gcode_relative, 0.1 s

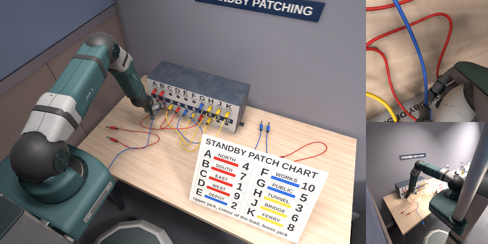R 669 72 55, 72 -45 -52, 3 78 -63, 0, tips 18 35 106, 19 54 108, 6 43 71. Base. Camera -69 -433 963, 58 30 -76, 42 -91 -5

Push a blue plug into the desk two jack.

G91 G1 X2.2 Y-0.3 Z-0.2
